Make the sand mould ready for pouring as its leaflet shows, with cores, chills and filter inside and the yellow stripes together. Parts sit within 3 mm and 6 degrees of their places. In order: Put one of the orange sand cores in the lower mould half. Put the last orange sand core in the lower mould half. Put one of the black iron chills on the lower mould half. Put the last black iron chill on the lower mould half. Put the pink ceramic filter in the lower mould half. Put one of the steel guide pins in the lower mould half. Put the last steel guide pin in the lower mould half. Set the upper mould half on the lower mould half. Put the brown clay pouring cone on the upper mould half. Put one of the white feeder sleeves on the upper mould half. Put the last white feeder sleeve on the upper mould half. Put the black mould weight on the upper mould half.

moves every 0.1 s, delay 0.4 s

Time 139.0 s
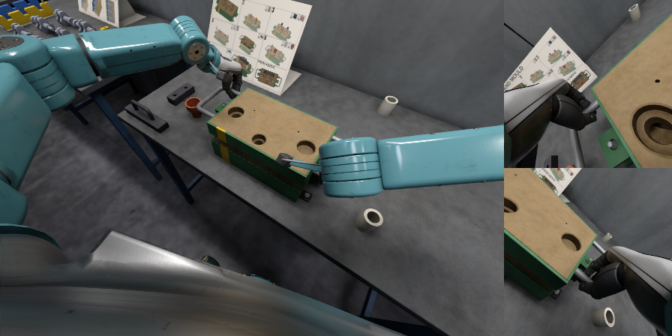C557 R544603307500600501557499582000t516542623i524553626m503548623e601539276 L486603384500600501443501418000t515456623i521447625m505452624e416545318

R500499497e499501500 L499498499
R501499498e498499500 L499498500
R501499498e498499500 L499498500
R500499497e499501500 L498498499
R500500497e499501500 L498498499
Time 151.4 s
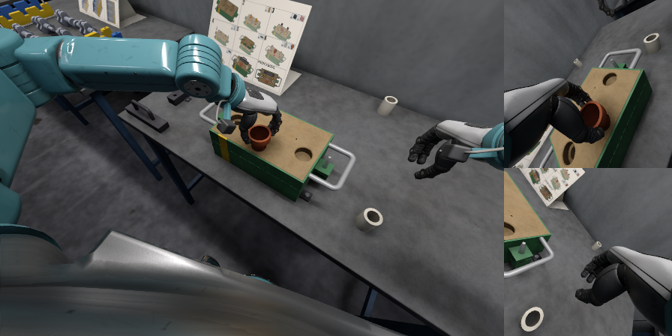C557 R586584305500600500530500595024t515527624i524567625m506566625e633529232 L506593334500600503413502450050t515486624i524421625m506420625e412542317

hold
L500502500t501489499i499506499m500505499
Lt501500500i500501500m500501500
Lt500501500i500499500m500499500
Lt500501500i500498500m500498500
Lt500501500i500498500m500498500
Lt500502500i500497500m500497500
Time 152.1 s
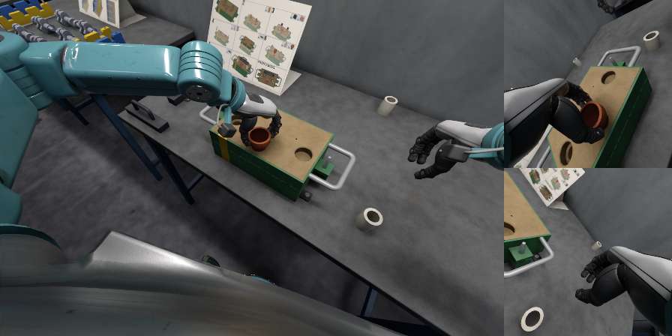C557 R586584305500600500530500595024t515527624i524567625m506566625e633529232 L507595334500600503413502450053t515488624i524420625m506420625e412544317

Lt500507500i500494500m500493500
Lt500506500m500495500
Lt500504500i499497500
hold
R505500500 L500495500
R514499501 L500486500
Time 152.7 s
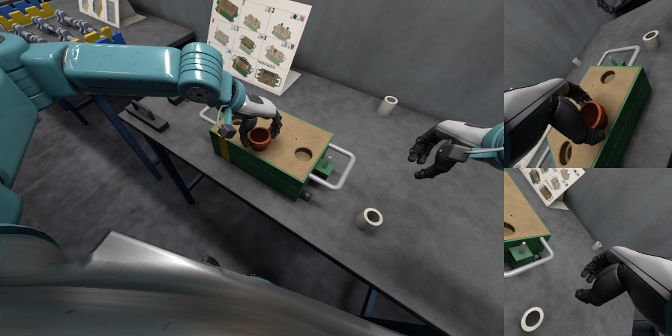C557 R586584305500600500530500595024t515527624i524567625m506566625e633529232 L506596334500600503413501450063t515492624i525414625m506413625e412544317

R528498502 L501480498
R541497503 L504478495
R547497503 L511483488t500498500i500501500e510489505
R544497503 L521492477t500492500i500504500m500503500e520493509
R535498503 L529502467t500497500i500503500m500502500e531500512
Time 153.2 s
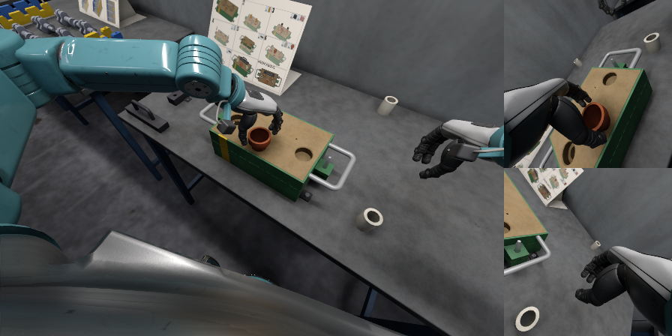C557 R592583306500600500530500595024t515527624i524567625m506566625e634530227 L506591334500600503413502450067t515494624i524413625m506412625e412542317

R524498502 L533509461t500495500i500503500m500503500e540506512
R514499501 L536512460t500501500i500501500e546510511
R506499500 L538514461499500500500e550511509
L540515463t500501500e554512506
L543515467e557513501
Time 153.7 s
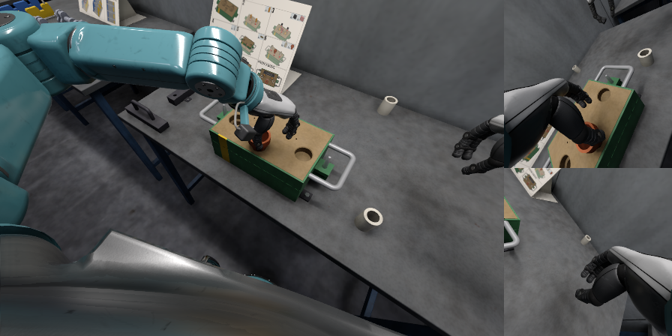C557 R611582307500600500530500595024t515527624i524567625m506566625e635532217 L518588321500600503414501450059t515490624i524416625m506414625e424540321

L546514471e556512497
L547514474e555511492
L549515478e553511488
L551515482499500499500e551511484
L551515485e547513481
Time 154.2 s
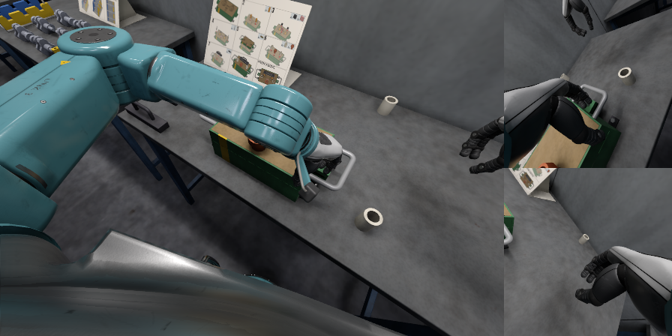C557 R613582307500600500530500595024t515527624i524567625m506566625e636532217 L537595305500600502414501450059t515490624i524416625m506416625e446545324

L550516487e543522476
L544518488e536524475
L534520491e526526477
L522520495e515524482
L510518499
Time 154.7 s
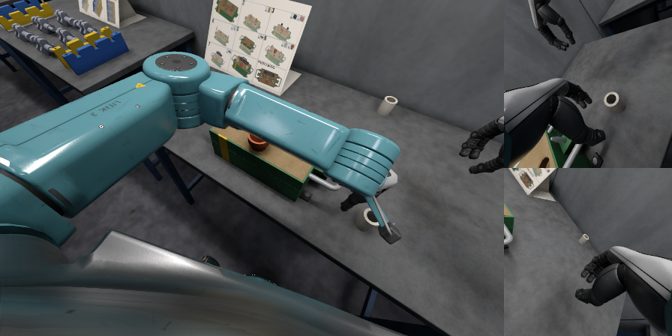C557 R613582307500600500530500595024t515527624i524567625m506566625e636532217 L565604294500600501414500450059t515490624i524416625m506416625e479553315

L503512500
hold
hold
hold
L500509502
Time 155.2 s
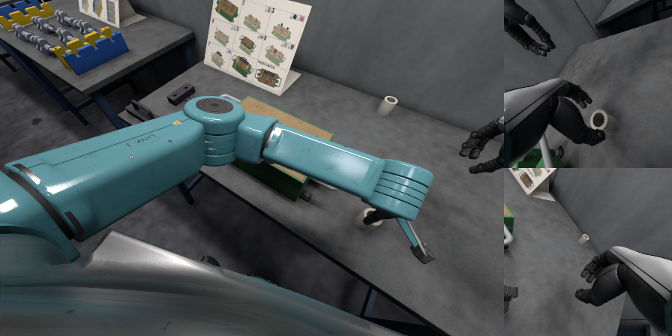C557 R613582307500600500530500595024t515527624i524567625m506566625e636532217 L576612291500600501414500450059t515490624i524416625m506416625e487562307

L500518502e497515495
L500521501e496521492
L500517500e497517493
L500509500
hold
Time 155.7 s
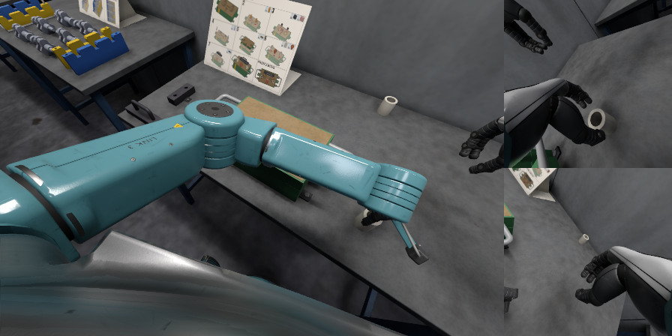C557 R613582307500600500530500595024t515527624i524567625m506566625e636532217 L576616292500600501414501450059t515490624i524416625m506416625e486565306

L500500500
Lt500497500i500503500m500503500
Lt500491500i500509500m500508500
Lt500488500i500512500m500512500
Lt500489500i500511500m500512500
Lt500496500i500501500m500501500
Lt501490498i499503499m500502499
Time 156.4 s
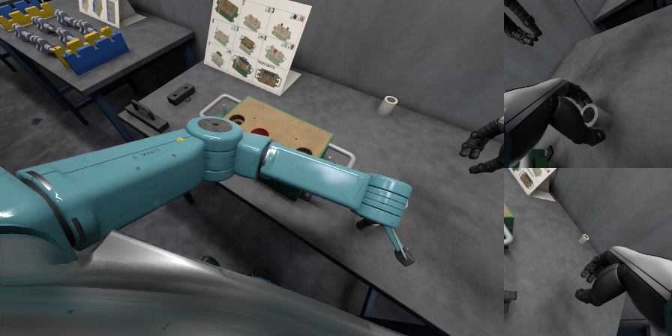C557 R613582307500600500530500595024t515527624i524567625m506566625e636532217 L576621292500600501414501450058t515490624i524417625m506416625e485570304

Lt502481496i499507499m500505498
Li499509498m500508497
Lt501481495i499513497m500511497
hold
Lt501481495i499512498
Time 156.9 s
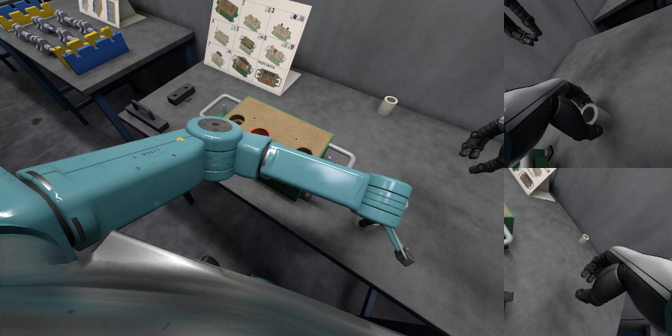C557 R613582307500600500530500595024t515527624i524567625m506566625e636532217 L576621292500600501414501450038t515479624i523426625m506426625e485570304

Lt501480495
hold
hold
L500492500499501500500
L499482500
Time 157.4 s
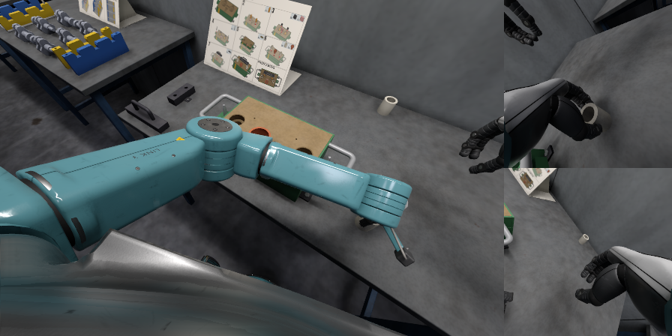C557 R613582307500600500530500595024t515527624i524567625m506566625e636532217 L576621292500600501414501450036t516479624i524427625m506427625e485570304

L498468502500502500500
L497458503500504500500
L495453505500505500500e497469516
L492455507500504501500e495460518
L488458511500504501500e490457519
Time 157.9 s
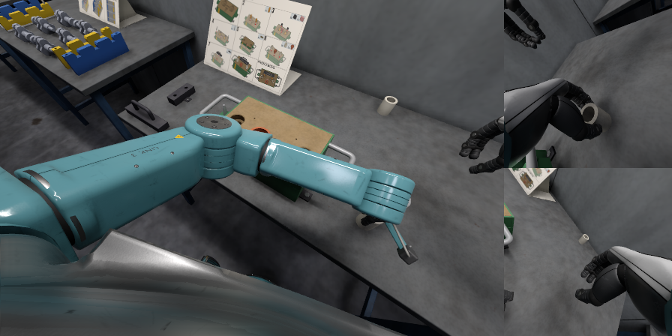C557 R613582307500600500530500595024t515527624i524567625m506566625e636532217 L576617292501600500413500451036t515479624i524427625m506427625e485568305

L485463513500504500500e485458518
L482469516500504500500e480468516
L479475519500504500500
L476481522500503500500
L473486525499503501500
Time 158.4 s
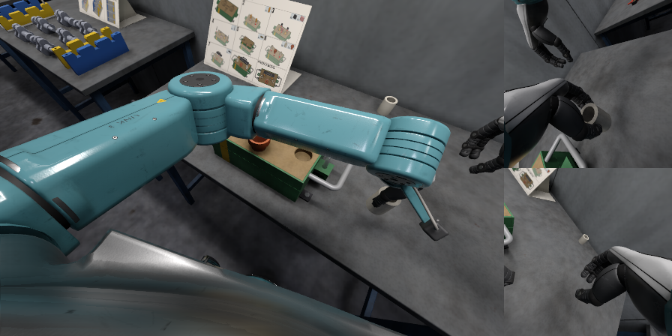C557 R613582307500600500530500595024t515527624i524567625m506566625e636532217 L571593296500600500409501458036t515479624i524427625m506427625e480548315

L469492529499504501500
L466496533500505500500
L463500535500505500500
L462501536500504500500e455500506
L463506534500504501500
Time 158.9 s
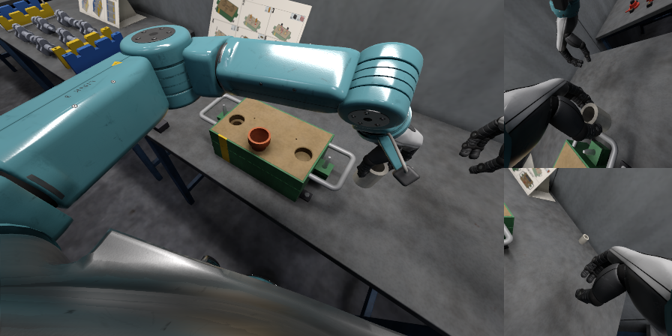C557 R613582307500600500530500595024t515527624i524567625m506566625e636532217 L559582306500600500407500464036t515479624i524427625m506427625e465542322

L467510530500504501500
L478516520500503500500
L489519511500502500500
L496519504
L499514501
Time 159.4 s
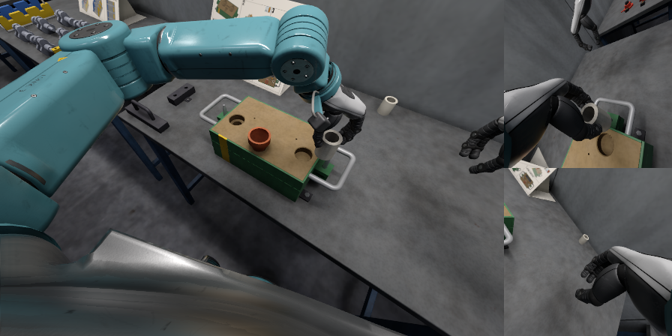C557 R613582307500600500530500595024t515527624i524567625m506566625e636532217 L542583322501600500404501471036t515479624i524427625m506427625e447543324

L500508500
hold
hold
hold
hold
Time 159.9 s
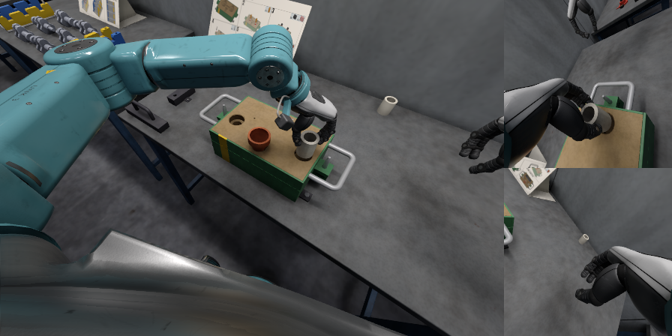C557 R613582307500600500530500595024t515527624i524567625m506566625e636532217 L535592328500600500403500474036t515479624i524427625m506427625e439549323

hold
L500500500
L500501500499500499500
L499503500
L499505500
L500506500
L501506500
L500506500
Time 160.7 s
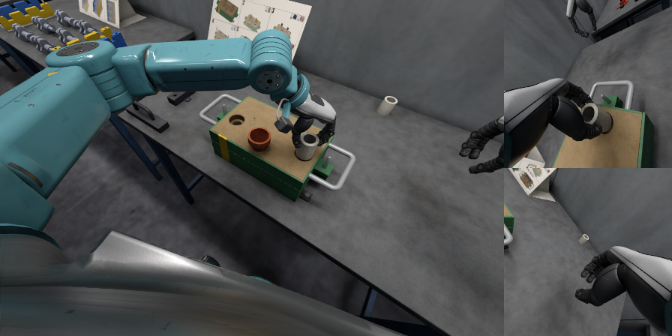C557 R613582307500600500530500595024t515527624i524567625m506566625e636532217 L536592328501600500403501474036t515479624i524427625m506427625e439549323

L500506500
L500506500
L500506500
L500506500
L500505500
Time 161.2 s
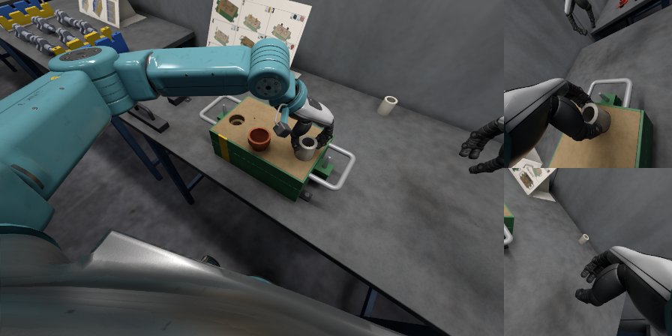C557 R613582307500600500530500595024t515527624i524567625m506566625e636532217 L535595328501600499403501474036t515479624i524427625m506427625e439551323

L500503500
hold
L500501500
hold
hold
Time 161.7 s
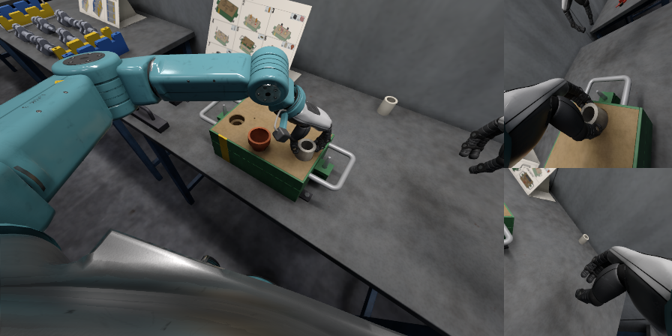C557 R613582307500600500530500595024t515527624i524567625m506566625e636532217 L535598328501600499403501474036t515479624i524427625m506427625e439552323

Lt501490498i499506499m500504499
Lt500501500i500501500m500501500
Li500499500m500499500
Lt500501500i500498500m500498500
Lt500501500i500498500m500498500
Lt500502500i500497500m500497500
Lt500506500i500495500m500494500
Lm500495500
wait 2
Rt500494500i500505500m500506500 L500495500
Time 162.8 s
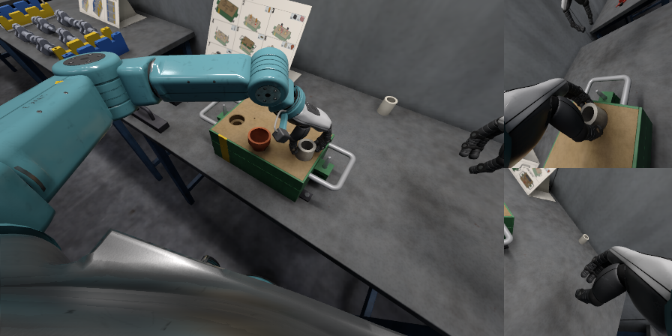C557 R613582307500600500530500595024t515527624i524567625m506566625e636532217 L535598328501600499403501474044t515482624i524423625m506423625e439553323

Rt500489500i500511500m500512500 L500486500
Rt500484500i500515500m500516500 L498478501
Ri500512500m500512500 L495474503500498500500e495484502
L485476509500496500500t500493500i500506500m500505500e486484501
L471483518500494500500t500488500i500511500m500511500e473489498
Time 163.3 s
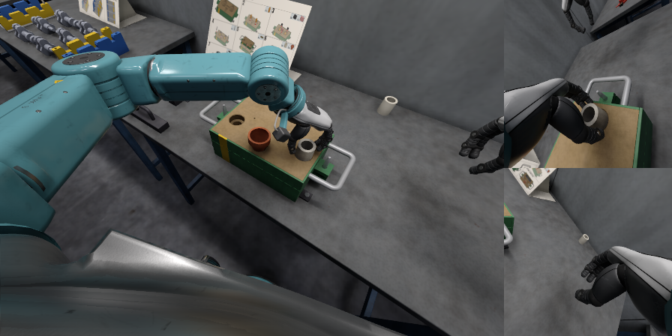C557 R613582307500600500530500595035t515522624i524572625m506572625e636532217 L535596328501600499403501474052t515487624i524420625m506419625e439551323

L459490525500492500500t500498500i499501500m500502500e464493495
L453495529500490500500t500494500i499502500m500502500
L451498530500490500500t500499500i500503500m500502500
L450500531499490500500t500496500m500504500
L450500531500490500500t500497500i500504500m500504500
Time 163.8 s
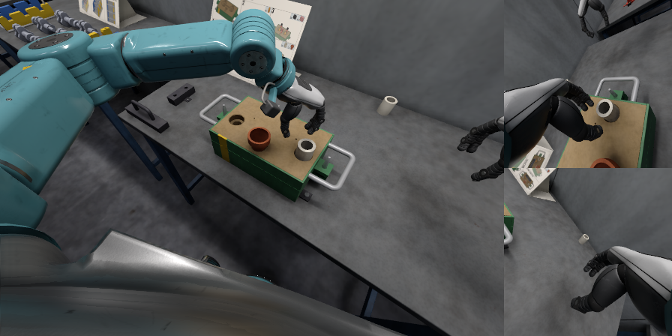C557 R613582307500600500530500595058t515510624i524583625m506584625e635532217 L527586333501600500405501468037t515479624i524427625m506426625e433546323

L450500531500490500500t500496500m500501500
L451501531500491501500t501488498i499506499m500505499
L452502530500491501500t500499500i500501500m500501500e475495485
L456505527500491500500t500503500i500499500m500501500e477495485
L462508523500492500500
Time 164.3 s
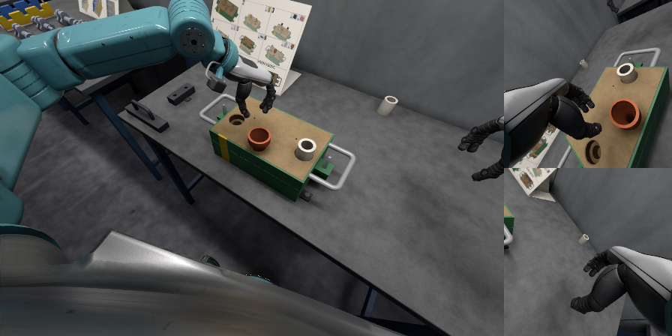C557 R613582307500600500530500595058t515510624i524583625m506584625e636532216 L501585349502600500413502451031t515476624i524430625m506429625e412545316

L473511517500494500500
L485512510500496501500
L493510504
L498505501500499500500
hold
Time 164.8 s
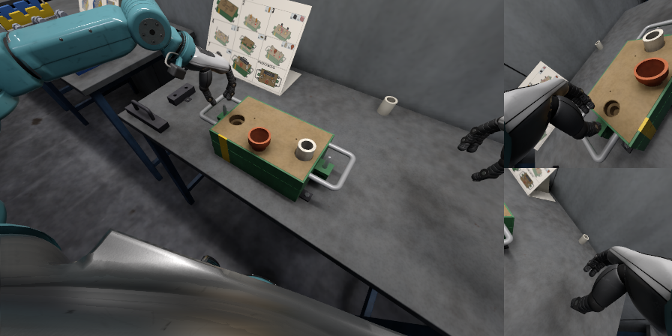C557 R613582307500600500530500595058t515510624i524583625m506584625e636532217 L478588363502600500422502438029t515475624i524431625m506431625e398544308

hold
B501499501
B506497510
B517493526
B529489543
B539486556
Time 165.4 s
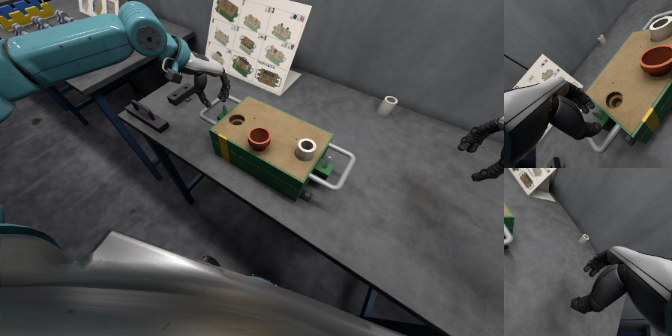C557 R613582307500600500530500595058t515510624i524583625m506584625e636532217 L476591364502600500423501436029t515476624i524431625m506431625e398545307

B543485562
B543485562
B538487556
B530489544
B518493527
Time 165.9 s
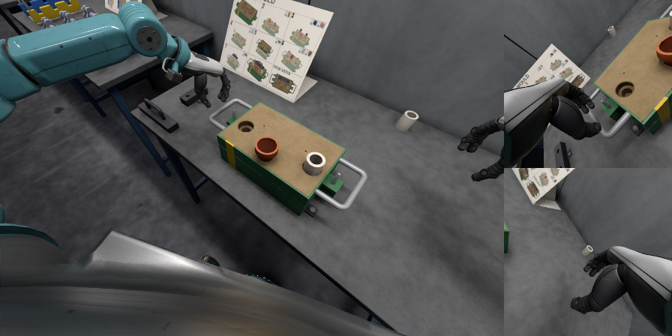C557 R613582307500600500530500595058t515510624i524583625m506584625e636532217 L476591364502600500423501436029t515476624i524431625m506431625e398545307

hold
hold
hold
hold
hold
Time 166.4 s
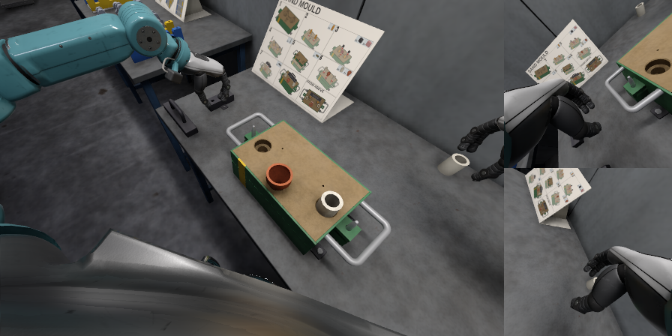C557 R613582307500600500530500595058t515510624i524583625m506584625e635532216 L476591364502600500423501436029t515476624i524431625m506431625e397545306

hold
hold
R506504504
R515508510
R526515516
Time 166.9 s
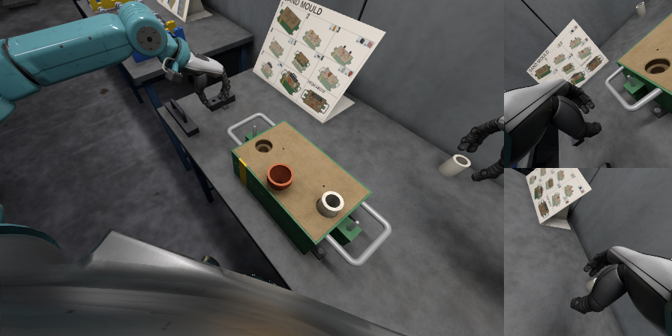C557 R613582307500600500530500595058t515510624i524583625m506584625e635532217 L476591364502600500423501436029t515476624i524431625m506431625e398545307

R534519521
R540522525
R542524527
R543525527
R542524526
